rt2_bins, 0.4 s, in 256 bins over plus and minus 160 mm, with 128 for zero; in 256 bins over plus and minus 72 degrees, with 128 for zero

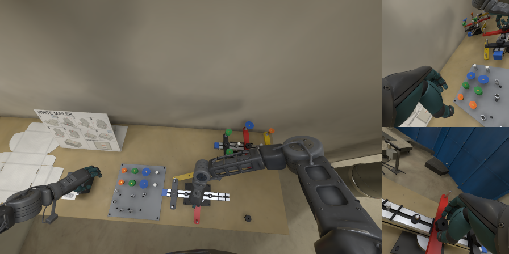R 180 -36 984, 1 0 -100, -95 31 0, 38, tips 15 20 124, 23 73 126, 6 73 125, -10 41 66. L 271 451 1099, 1 1 -100, -80 60 0, 45, tips 15 -17 124, 21 -77 126, 4 -77 125, -12 -77 122. Base. Camera 219 -3 1796, 40 -2 -92, -5 -100 0

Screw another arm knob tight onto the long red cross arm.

0 128 128 128 128 128 130 187 128 137 128 128 122 128 128 119 128 128 128 128 128 128 128 128 128 128 135 128 128 128 128 128 128 128 128 128 128 128 128 128 128 128
